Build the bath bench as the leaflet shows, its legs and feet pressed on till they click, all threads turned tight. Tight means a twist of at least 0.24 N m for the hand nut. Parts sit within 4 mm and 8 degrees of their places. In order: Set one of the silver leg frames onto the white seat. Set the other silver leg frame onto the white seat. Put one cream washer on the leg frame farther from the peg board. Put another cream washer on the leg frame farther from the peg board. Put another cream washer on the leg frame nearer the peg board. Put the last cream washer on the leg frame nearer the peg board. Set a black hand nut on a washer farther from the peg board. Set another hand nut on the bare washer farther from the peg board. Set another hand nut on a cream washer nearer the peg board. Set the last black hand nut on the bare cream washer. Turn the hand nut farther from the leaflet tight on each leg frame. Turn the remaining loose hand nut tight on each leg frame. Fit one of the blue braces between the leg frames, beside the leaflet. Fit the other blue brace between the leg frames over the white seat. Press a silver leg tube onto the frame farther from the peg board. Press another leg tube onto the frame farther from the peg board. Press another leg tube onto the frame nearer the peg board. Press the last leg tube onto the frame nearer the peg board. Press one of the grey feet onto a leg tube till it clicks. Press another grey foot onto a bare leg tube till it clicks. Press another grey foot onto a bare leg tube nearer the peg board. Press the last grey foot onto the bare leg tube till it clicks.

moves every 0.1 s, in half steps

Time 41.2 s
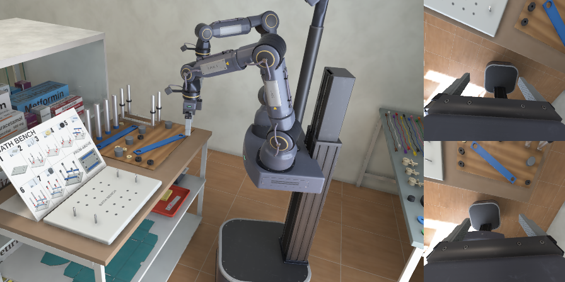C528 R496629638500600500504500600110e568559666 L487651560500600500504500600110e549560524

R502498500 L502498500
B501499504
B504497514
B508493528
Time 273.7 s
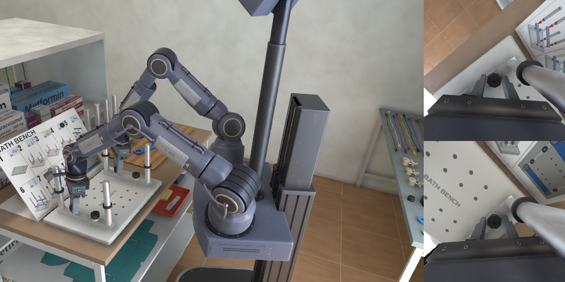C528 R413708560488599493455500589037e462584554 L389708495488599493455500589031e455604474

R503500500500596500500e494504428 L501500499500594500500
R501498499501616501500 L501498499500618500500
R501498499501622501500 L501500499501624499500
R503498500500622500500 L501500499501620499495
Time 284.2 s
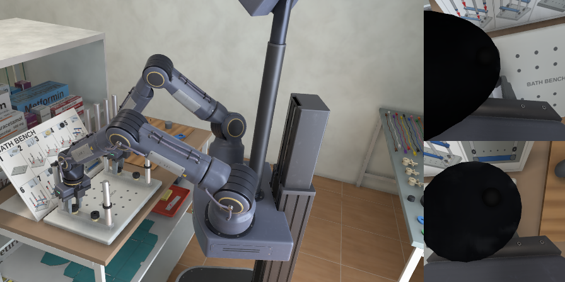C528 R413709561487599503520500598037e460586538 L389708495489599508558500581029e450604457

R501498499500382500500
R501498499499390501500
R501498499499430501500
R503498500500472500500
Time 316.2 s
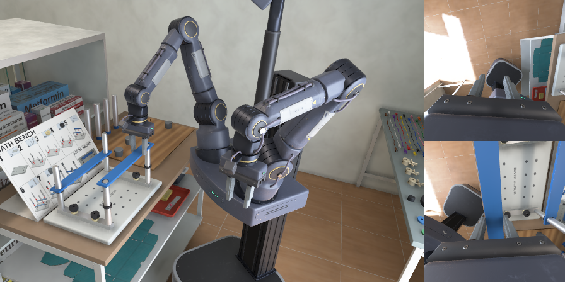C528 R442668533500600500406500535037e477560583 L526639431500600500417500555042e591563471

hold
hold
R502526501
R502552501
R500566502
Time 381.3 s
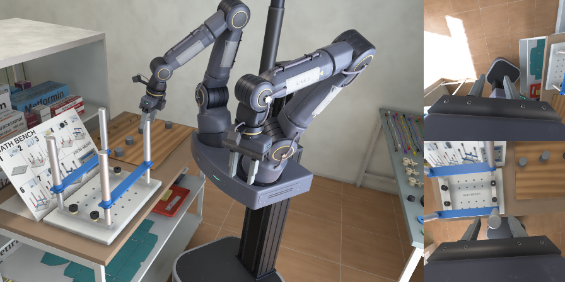C528 R447642548477597508534500594062e521538560 L526620431500600500417500555042e591544471

R488448511500502500500
R459474533502508500500
R438502557502514500500
R433520577502518500500
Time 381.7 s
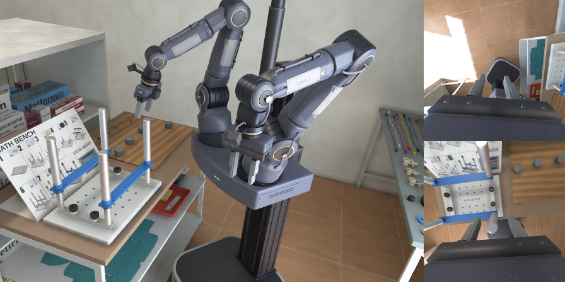C528 R440636554478597510539499592062e518538562 L526620431500600500417500555042e591544471

R440532590502522501500
R449538598503528503500
R459542597503530503500
R467544599503530503500
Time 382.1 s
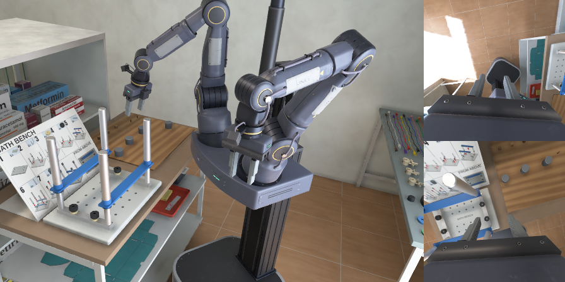C528 R429644573479597516555498583062e502537561 L526620431500600500417500555042e591544471

R474546600502530501500
R480548600502530501500
R485552603503530503500
R489552604503530503500
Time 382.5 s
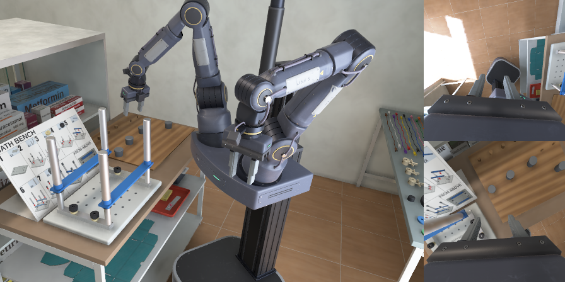C528 R424654593482596521571498570062e485540563 L526620431500600500417500555042e591544471

R493554603502530501500
R495554600502530501500
R497556602502530501500
R499554599502528501500
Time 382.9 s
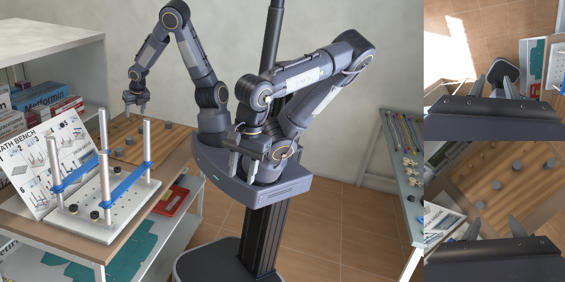C528 R423665614486596526585497553062e467546570 L526620431500600500417500555042e591544471

R503556600502526501500
R505558600503526503500
R504558598503524503500
R504558598502524501500
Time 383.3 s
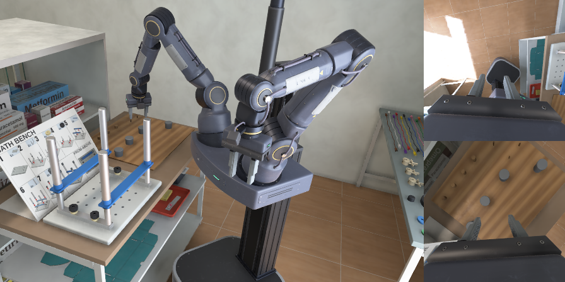C528 R423678634490595530593498537062e453556582 L526620431500600500417500555042e591544471

R504558598502524501500
R504558596502522501500
R501558595502522501500
R497554587500524502500
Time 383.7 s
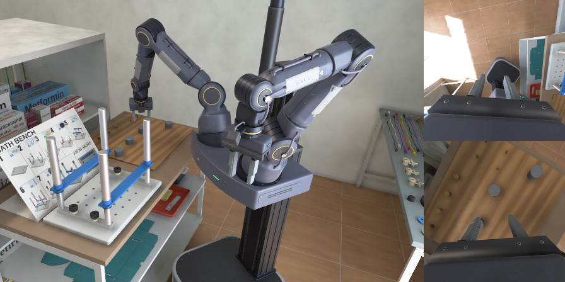C528 R423690654495594533598498521062e443569596 L526620431500600500417500555042e591544471

R495546578502526501500
R494536566503528503500
R493526553503528503500
R494518543502528501500
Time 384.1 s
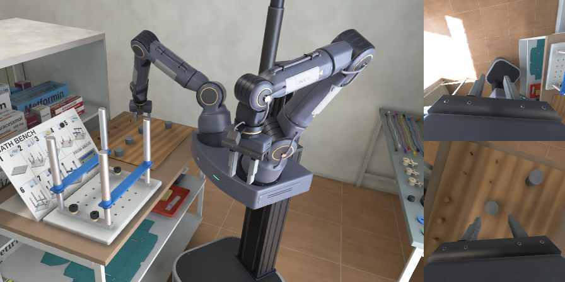C528 R421699669501594534600499501062e437582603 L526620431500600500417500555042e591544471

R494514534502526501500
R497510528502524501500
R499504519502518501500
R500500508502510501500
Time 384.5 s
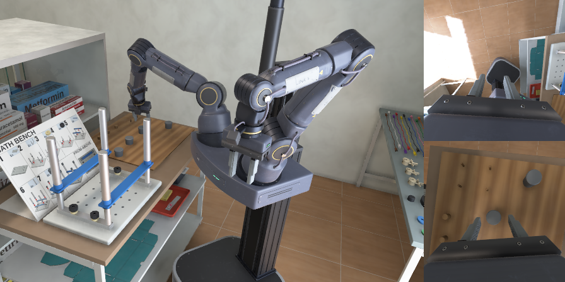C528 R420701675506593535599500484062e434590603 L526620431500600500417500555042e591544471

hold
hold
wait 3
R503498497
hold
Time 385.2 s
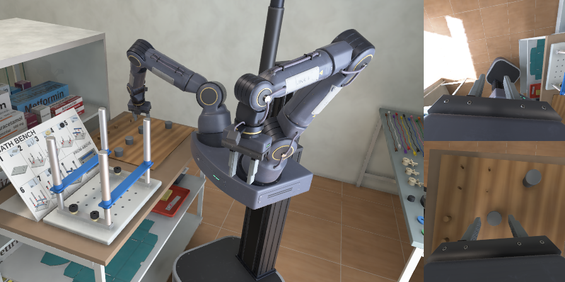C528 R420701675506593536599500483062e433590602 L526620431500600500417500555042e591544471

hold
hold
R502518500
R500538498
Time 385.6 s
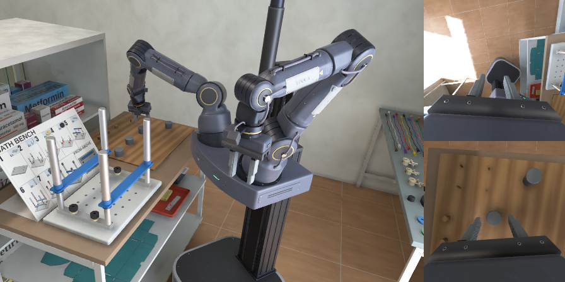C528 R420704674506593535599500483062e433591602 L526620431500600500417500555042e591544471

R500546498
R500542500
R502540501
R500536500
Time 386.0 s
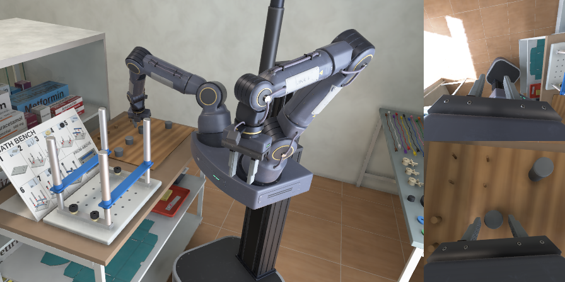C528 R420713674506593536599500483062e431598604 L526620431500600500417500555042e591544471

R502522500
R502506500
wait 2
R502498500500500500468
hold
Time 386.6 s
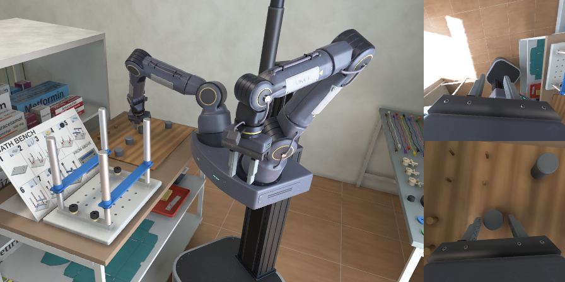C528 R420715674506593536598500483062e431601605 L526620431500600500417500555042e591544471

hold
hold
hold
hold
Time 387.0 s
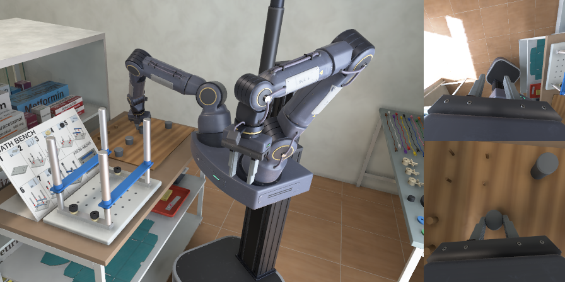C528 R420715674506593536599500483036e431601605 L526620431500600500417500555042e591544471

hold
hold
R502488500
R502468500
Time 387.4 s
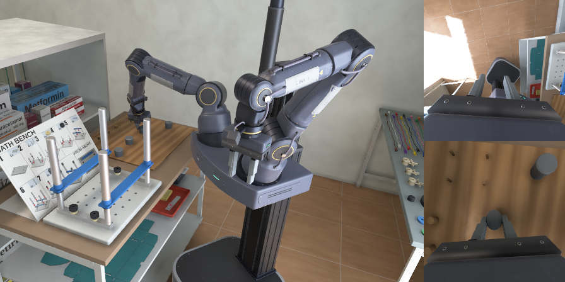C528 R420714674506593536599500483033e431600604 L526620431500600500417500555042e591544471

R493446487500494500500
R480436462500484500500
R467434436500474500500
R459432422500466500500
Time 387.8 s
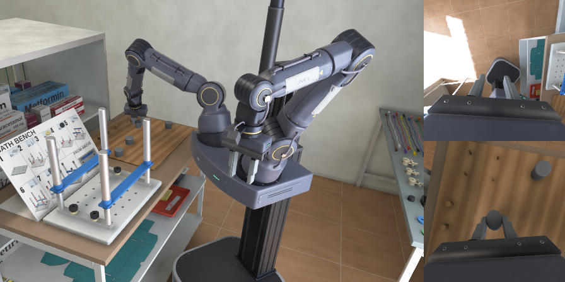C528 R415701665501593536600500496033e433589598 L526620431500600500417500555042e591544471

R457430412500464500500
R458432409500464500500
R460436409500462500500
R460438409500462500500
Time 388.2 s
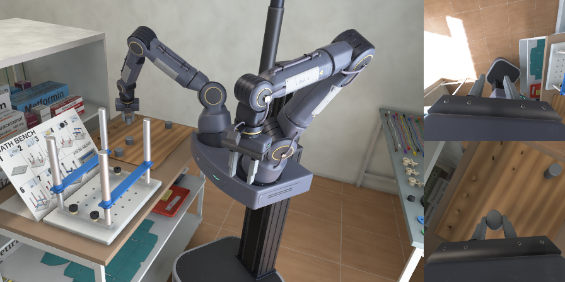C528 R406688647492593535597500523033e438574586 L526620431500600500417500555042e591544471

R462440408500462500500
R462438407500462500500
R463440404498462500500
R465440402500462498500
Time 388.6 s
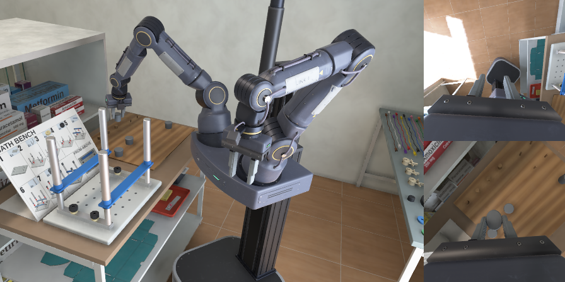C528 R398675627482593531587500549033e446563576 L526620431500600500417500555042e591544471

R466442399500462498500
R468444401500462500500
R470446400498460500500
R472446398500460500500
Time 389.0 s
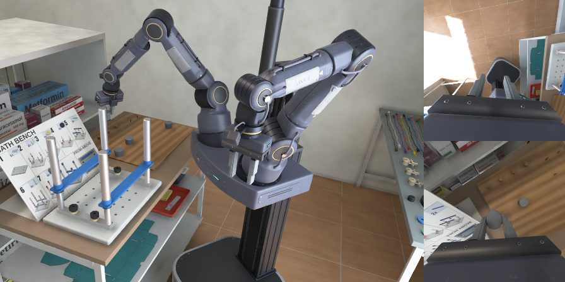C528 R391664606475593525570500571033e455555568 L526620431500600500417500555042e591544471

R472448398500462500500
R473448395500462500500
R475448393498460500500
R478450396500460500500
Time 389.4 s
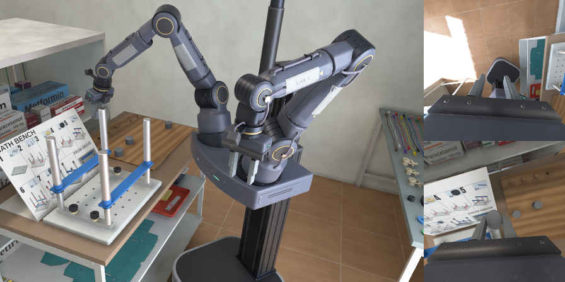C528 R385653584469593517548500588033e463550564 L526620431500600500417500555042e591544471

R479450392498462500500
R483452391500462500500
R484454390500460500500
R484456390500460500500
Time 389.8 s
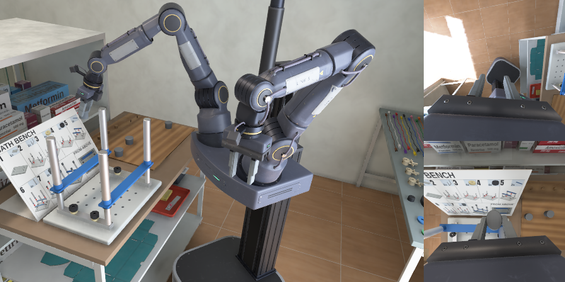C528 R381644561465593508521499598033e468547562 L526620431500600500417500555042e591544471

R486456388498460500500
R488458389498462500500
R490458389500462500500
R492460388500460500500
